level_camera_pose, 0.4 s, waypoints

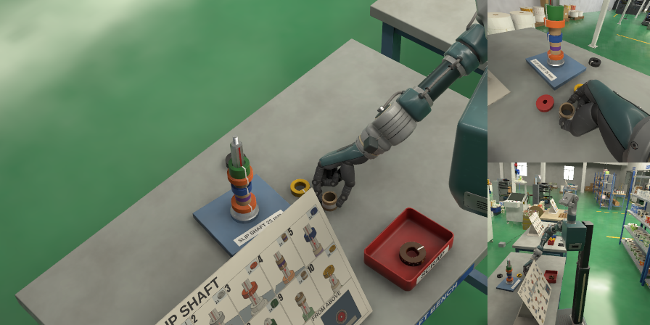R 76 1373 1158, -20 86 -46, -91 1 41, 15, tips 15 25 124, 15 67 125, 7 44 67, -10 40 59, -21 39 54. Base. Camera 1396, -6 73 68, 100 8 0
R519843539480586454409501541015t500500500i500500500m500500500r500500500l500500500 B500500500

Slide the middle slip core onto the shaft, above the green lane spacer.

R519842539480586454409501541000t501516496i502484495m500501496r499502497l500501498
